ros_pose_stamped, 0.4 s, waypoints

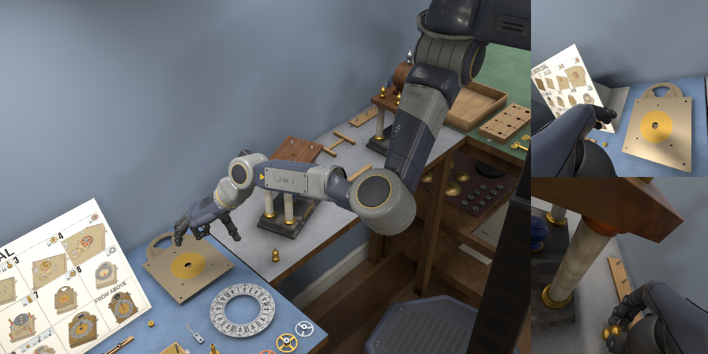R 433 -417 855, 0 0 -100, 79 62 0, 11, tips 15 33 124, 24 58 126, 6 59 125, -10 40 63, -21 39 56. L 468 506 992, 0 0 -100, -87 -49 0, 96, tips 13 16 122, 22 -115 120, 4 -116 123, -14 -114 119, -21 -38 54. Base. Camera -210 1108 1889, 49 -60 -63, -80 -59 -7
right_pose: {position: {x: 0.4329, y: -0.4173, z: 0.8549}, orientation: {x: -0.438, y: -0.899, z: -0.001, w: 0.000}}
right_gripper: {position: 0.0105}
right_thumb: {thumb_x: 0.0154, thumb_y: 0.0328, thumb_z: 0.1245}
right_index: {index_x: 0.0238, index_y: 0.0578, index_z: 0.1257}
right_middle: {middle_x: 0.0057, middle_y: 0.0588, middle_z: 0.1252}
right_ring: {ring_x: -0.0097, ring_y: 0.0402, ring_z: 0.0630}
right_little: {little_x: -0.0209, little_y: 0.0393, little_z: 0.0562}
left_pose: {position: {x: 0.4684, y: 0.5058, z: 0.9923}, orientation: {x: -0.863, y: 0.504, z: 0.002, w: 0.001}}
left_gripper: {position: 0.0960}
left_thumb: {thumb_x: 0.0133, thumb_y: 0.0158, thumb_z: 0.1216}
left_index: {index_x: 0.0220, index_y: -0.1153, index_z: 0.1200}
left_middle: {middle_x: 0.0042, middle_y: -0.1163, middle_z: 0.1235}
left_ring: {ring_x: -0.0138, ring_y: -0.1142, ring_z: 0.1190}
left_little: {little_x: -0.0209, little_y: -0.0376, little_z: 0.0543}
base: {forward: 0.0000, left: 0.0000, turn_left: 0.000}

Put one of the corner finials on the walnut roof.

right_pose: {position: {x: 0.4446, y: -0.3896, z: 0.9083}, orientation: {x: -0.409, y: -0.913, z: -0.003, w: 0.006}}
right_gripper: {position: 0.0000}
right_thumb: {thumb_x: 0.0163, thumb_y: 0.0482, thumb_z: 0.1191}
right_index: {index_x: 0.0223, index_y: 0.0504, index_z: 0.1230}
right_middle: {middle_x: 0.0055, middle_y: 0.0513, middle_z: 0.1218}
right_ring: {ring_x: -0.0096, ring_y: 0.0401, ring_z: 0.0590}
right_little: {little_x: -0.0207, little_y: 0.0394, little_z: 0.0534}
left_pose: {position: {x: 0.4683, y: 0.5060, z: 0.9923}, orientation: {x: -0.863, y: 0.504, z: 0.002, w: 0.001}}
left_thumb: {thumb_x: 0.0127, thumb_y: 0.0162, thumb_z: 0.1216}
left_index: {index_x: 0.0219, index_y: -0.1175, index_z: 0.1188}
left_middle: {middle_x: 0.0044, middle_y: -0.1172, middle_z: 0.1236}
left_ring: {ring_x: -0.0137, ring_y: -0.1145, ring_z: 0.1189}
left_little: {little_x: -0.0210, little_y: -0.0370, little_z: 0.0548}
base: {forward: 0.0000, left: 0.0001, turn_left: 0.000}
